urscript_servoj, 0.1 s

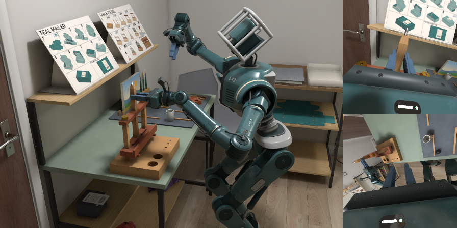R joints 114 54 -61 106 -61 94 97, 384 -163 372, 29 50 -81, -41 -70 -58, 24. L joints 57 60 -38 117 -142 37 -139, 582 223 303, 92 -38 -1, -38 -92 0, 19. Torso joints 276. Base. Camera 531 1681 835, -6 -92 -39, -100 8 -3
servoj([1.9961, 0.9416, -1.0696, 1.8472, -1.0609, 1.6463, 1.6857]) # right
rq_move(200) # right
servoj([0.9888, 1.0496, -0.6717, 2.0462, -2.4858, 0.6447, -2.4213]) # left
rq_move(211) # left
set_torso([0.276])
set_base([0.000, 0.000, 0.0000])

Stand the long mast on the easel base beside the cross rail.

servoj([1.9961, 0.9406, -1.0700, 1.8467, -1.0618, 1.6461, 1.6858]) # right
servoj([0.9635, 1.0538, -0.6664, 2.0482, -2.5064, 0.6249, -2.4111]) # left
rq_move(254) # left
set_base([0.000, 0.000, -0.0002])
